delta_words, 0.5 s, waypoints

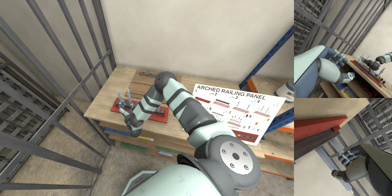R -116 578 419, 21 1 98, -97 13 20, 27, tips 13 20 104, 18 59 105, 3 59 106, -11 59 102. L -229 569 -209, 61 -2 79, 79 15 -60, 29, tips 12 -19 104, 18 -60 106, 3 -60 105, -11 -60 102. Base. Head -30 52. Camera 687, 0 78 62, 100 0 0

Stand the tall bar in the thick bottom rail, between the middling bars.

R right 24 up 56 near 23 tipnear 3 ccw 5 tipleft 15 close 1t500500500i500499500m500500499r500499500 L right 0 close 1t500500500i500501500m500500500r500500500 B500500500
